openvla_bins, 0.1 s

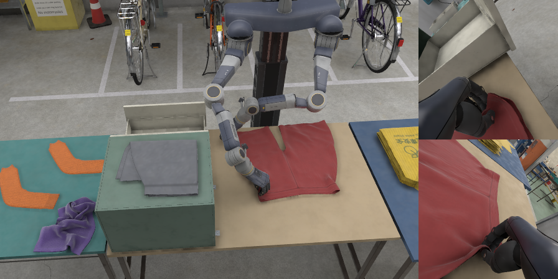R 227 220 1687, 2 70 71, 98 13 -15, 0, tips 15 44 122, 22 58 126, 5 57 125, -13 52 121, -27 54 109. L 103 -7 1930, 7 70 71, 98 -17 7, 2, tips 16 -43 120, 21 -59 124, 5 -61 124, -13 -61 122, -28 -63 110. Base. Camera 2181, -2 -70 -71

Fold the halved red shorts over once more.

128 128 128 128 128 128 0 128 128 128 128 128 128 128 128 128 128 128 128 128 128 128 128 128 128 128 128 128 0 128 127 128 128 129 128 128 128 128 128 129 128 128 128 128 128 128 128
